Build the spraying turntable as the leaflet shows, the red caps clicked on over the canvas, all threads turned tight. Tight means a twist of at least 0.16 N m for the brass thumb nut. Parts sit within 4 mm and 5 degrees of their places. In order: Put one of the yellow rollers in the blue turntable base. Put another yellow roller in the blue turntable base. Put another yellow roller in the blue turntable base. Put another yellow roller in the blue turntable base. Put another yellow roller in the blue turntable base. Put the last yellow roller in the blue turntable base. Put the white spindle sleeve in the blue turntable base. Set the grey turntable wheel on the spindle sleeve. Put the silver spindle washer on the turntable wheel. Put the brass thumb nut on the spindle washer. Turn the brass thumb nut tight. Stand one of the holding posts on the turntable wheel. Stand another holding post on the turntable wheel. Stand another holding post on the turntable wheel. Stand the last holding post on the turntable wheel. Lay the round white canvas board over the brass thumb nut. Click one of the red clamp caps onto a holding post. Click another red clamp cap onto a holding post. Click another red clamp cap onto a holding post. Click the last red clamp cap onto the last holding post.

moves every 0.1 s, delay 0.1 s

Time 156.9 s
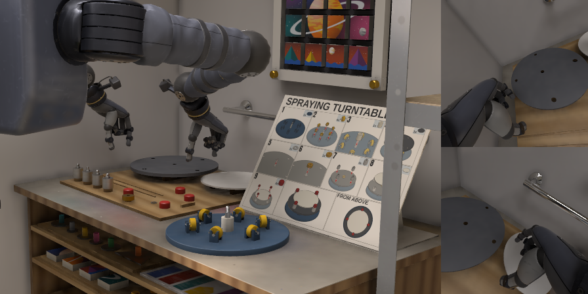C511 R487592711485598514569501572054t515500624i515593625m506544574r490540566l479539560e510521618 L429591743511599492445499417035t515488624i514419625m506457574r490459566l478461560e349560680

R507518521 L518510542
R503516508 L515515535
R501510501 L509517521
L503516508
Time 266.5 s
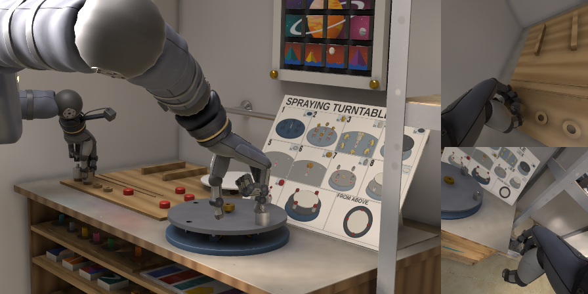C511 R506577529500600500587500548036t515512624i515581625m506544574r490540566l479539559e471506440 L410605715500600500491500400023t515473625i524435626m506435626r490460566l478461559e332552660

Lt501489497i499504498m500504498r500500497l501500497
L500499500t501488496i499506498r500500497
L500492500t501488497i499507499m500506498r500500497
L501482500r500500497l501500498
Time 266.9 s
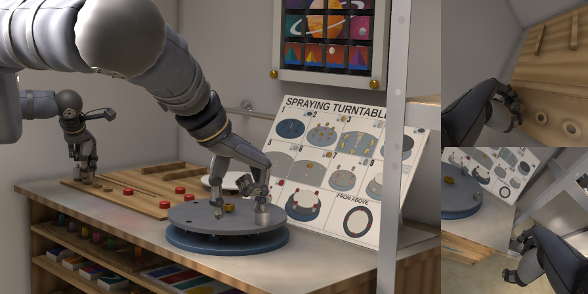C511 R506577529500600500587500548036t515512624i515581625m506544574r490540566l479539559e471506440 L410605715500600500491500400022t515472624i524435625m506435625r490460564l479461557e332552660

L501470499500502500500i499507498r500500497l501500498
L503460496500505500500r500500497l500500498
L510458487500508501500e498487509
L517463477500510501500r500499497l500500498e502486512
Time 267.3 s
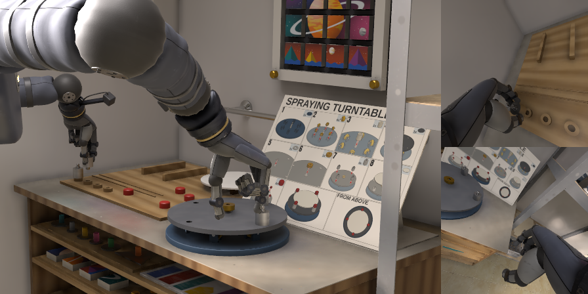C511 R506577529500600500587500548036t515512624i515581625m506544574r490540566l479539559e471506440 L411595714500600500489500401021t515472624i524435626m507436625r490460561l479461555e331549662

L524476468500512500500e505490511
L529489462500513500500e508494511
L531497459500514500500r500499498l500499499e513493514
L531499459499514500500e516491516
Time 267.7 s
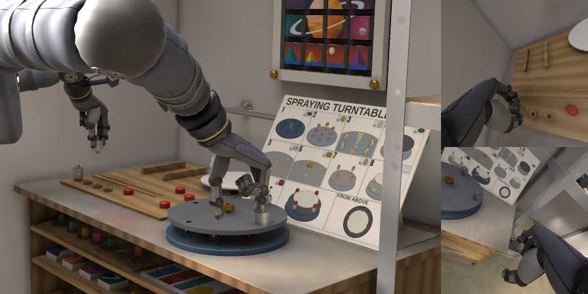C511 R506577529500600500587500548036t515512624i515581625m506544574r490540566l479539559e471506440 L421582701500600500470500404021t515472624i524435625m507436625r490459558l479461553e334545667

L531500459499514500500e519489518
L531500459500515500500r499498499l500499499e523488519
L531500459500516499500e527490518
L531499459499516499500e530498514
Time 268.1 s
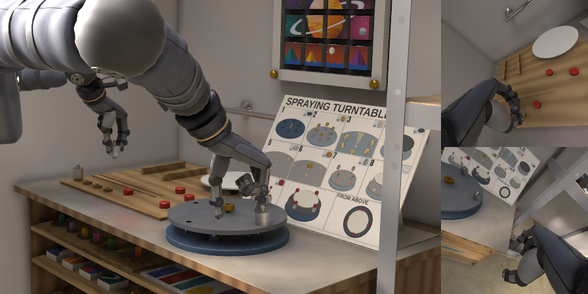C511 R506577529500600500588500548036t515512624i515581625m506544574r490540566l479539559e471506440 L433582685499600500453500412021t515472624i524435625m507436625r490459556l478459552e342540675

L530499459499516500500e533513506
L531500459499516500500e535527498
L531500457499516499500e536533493
L529499456500516499500e537532490
